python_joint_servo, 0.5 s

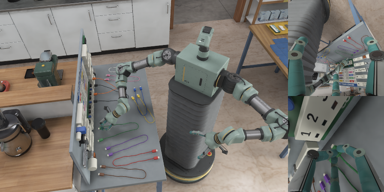R joints 45 57 -77 98 33 -81 -57, 548 -453 57, 60 -44 -67, -54 39 -74, 5, tips 0 -4 140, 14 2 145, -14 2 144. L joints 95 71 -96 122 -88 76 52, 383 230 286, -2 -53 -85, 88 39 -27, 142, tips 0 82 147, 71 -41 147, -71 -41 147. Torso joints 482. Base. Camera 1120 437 1491, -51 -43 -74, -61 79 -4
right.servo_j([0.779, 0.992, -1.345, 1.714, 0.573, -1.421, -0.992])
right.gripper.move(0.005)
right.move_thumb(0.000, -0.004, 0.140)
right.move_index(0.014, 0.002, 0.145)
right.move_middle(-0.014, 0.002, 0.144)
left.servo_j([1.657, 1.242, -1.673, 2.136, -1.537, 1.333, 0.907])
left.gripper.move(0.142)
left.move_thumb(0.000, 0.082, 0.147)
left.move_index(0.071, -0.041, 0.147)
left.move_middle(-0.071, -0.041, 0.147)
torso.move(0.482)
base.move(0.000, 0.000, 0.000)

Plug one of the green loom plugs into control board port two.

right.servo_j([0.792, 1.049, -1.319, 1.787, 0.644, -1.614, -0.828])
right.gripper.move(0.017)
right.move_thumb(0.000, 0.005, 0.135)
right.move_index(-0.020, -0.009, 0.119)
right.move_middle(0.020, -0.009, 0.119)
left.servo_j([1.657, 1.241, -1.673, 2.134, -1.537, 1.334, 0.906])
